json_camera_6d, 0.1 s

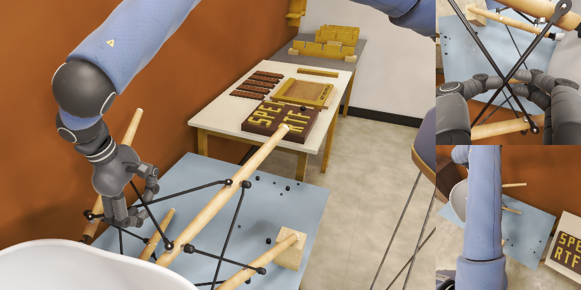R -164 143 771, 29 70 65, -42 71 -57, 16, tips 0 -21 158, 15 17 160, -15 18 160. Base. Camera 889, 0 -86 -51
{"arm": {"position": [-0.164, 0.143, 0.771], "rotation": [0.858, 0.106, -0.502, -0.420, 0.707, -0.569], "gripper": 0.016, "thumb": [0.000, -0.021, 0.158], "index": [0.015, 0.017, 0.160], "middle": [-0.015, 0.018, 0.160]}, "base": [0.000, 0.000, 0.000]}

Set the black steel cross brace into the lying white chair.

{"arm": {"position": [-0.165, 0.145, 0.772], "rotation": [0.858, 0.107, -0.502, -0.421, 0.707, -0.568], "gripper": 0.001, "thumb": [0.000, -0.010, 0.151], "index": [0.015, 0.010, 0.156], "middle": [-0.015, 0.009, 0.157]}, "base": [0.000, 0.000, 0.000]}
